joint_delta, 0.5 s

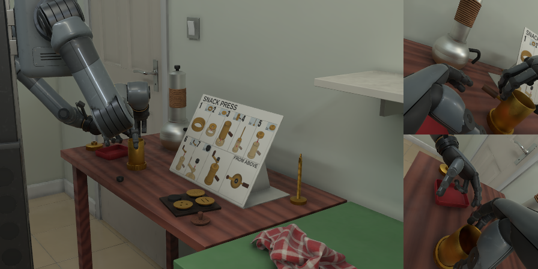R joints 20 29 -72 118 27 -57 0, 319 95 98, 1 0 -100, 17 99 0, 70, tips 16 3 123, 27 89 125, 6 89 125, -13 41 64. L joints -44 54 -32 116 39 20 53, 281 209 73, 30 -83 -47, -94 -34 0, 90, tips 17 7 124, 28 -99 125, 6 -100 125, -13 -40 66. Torso joints 777. Base. Camera -4 -1684 616, 29 92 -27, 95 -30 0

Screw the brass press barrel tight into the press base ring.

R625522476474752517272499t500500500i500500500m500501500r500500501 L500500500500500500500499t500500500i500500500m500500500r500500499 B500500500
